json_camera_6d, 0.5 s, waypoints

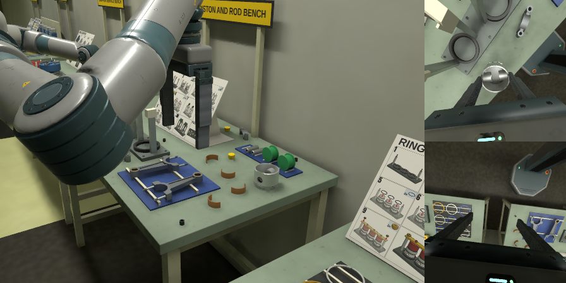R -55 -23 718, -1 93 38, -53 -33 78, 128. L -473 -92 1505, -1 93 38, -17 37 -91, 76. Base. Camera 604, 1 -92 -38
{"right": {"position": [-0.055, -0.023, 0.718], "rotation": [-0.845, 0.192, -0.499, -0.535, -0.328, 0.779], "gripper": 0.128}, "left": {"position": [-0.473, -0.092, 1.505], "rotation": [0.985, 0.077, -0.156, -0.173, 0.372, -0.912], "gripper": 0.076}, "base": [0.000, 0.000, 0.000]}

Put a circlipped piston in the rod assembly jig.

{"right": {"position": [-0.055, -0.023, 0.718], "rotation": [-0.845, 0.193, -0.499, -0.535, -0.329, 0.779], "gripper": 0.128}, "left": {"position": [-0.467, -0.112, 1.507], "rotation": [0.805, -0.215, 0.554, 0.594, 0.313, -0.742], "gripper": 0.066}, "base": [0.000, 0.000, 0.000]}
